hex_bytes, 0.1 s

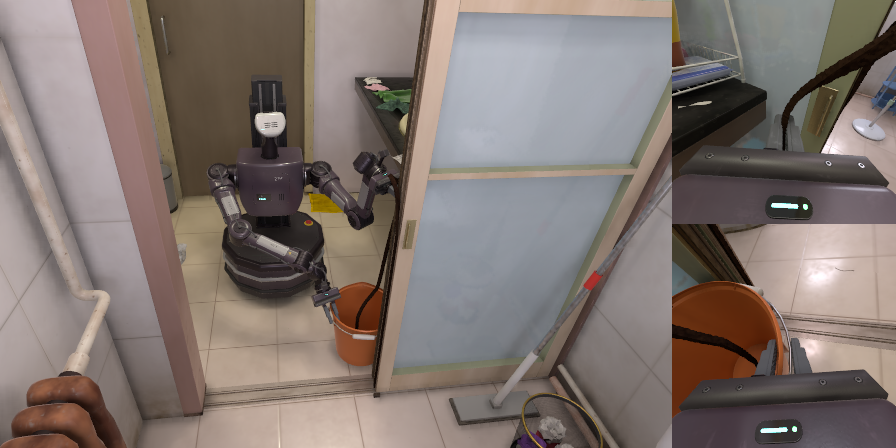R 48 1314 1235, 37 70 -61, -91 14 -40, 20. L 260 735 1244, 62 24 -75, -77 0 -64, 4. Camera 1556, 2 56 83, 100 -4 0

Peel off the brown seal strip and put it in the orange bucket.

800800800800800800DDE800800800800800800FF4
